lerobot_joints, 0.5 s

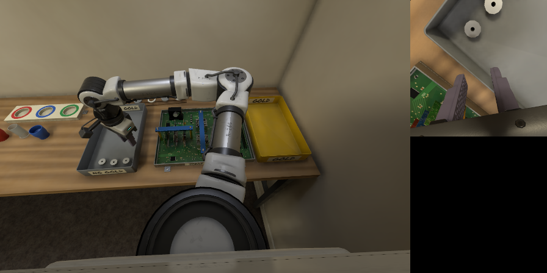R joints 20 94 -88 116 -86 89 -54, 589 272 915, 0 1 -100, 50 87 1, 32. Torso joints 629. Base. Head -2 54. Camera 243 -3 1410, 58 -2 -81, -4 -100 0
{"j1.pos": 20.3, "j2.pos": 94.4, "j3.pos": -88.4, "j4.pos": 116.0, "j5.pos": -85.6, "j6.pos": 89.0, "j7.pos": -54.3, "grip.pos": 29, "t1.pos": 629.0, "forward.pos": 0.0, "left.pos": 0.0, "turn_left.pos": 0.0, "pan.pos": -2.3, "tilt.pos": 54.5}

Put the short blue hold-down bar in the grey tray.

{"j1.pos": 30.1, "j2.pos": 96.6, "j3.pos": -86.0, "j4.pos": 118.4, "j5.pos": -82.5, "j6.pos": 90.1, "j7.pos": -40.5, "grip.pos": 29, "t1.pos": 628.9, "forward.pos": 0.0, "left.pos": 0.0, "turn_left.pos": 0.0, "pan.pos": -2.2, "tilt.pos": 54.5}
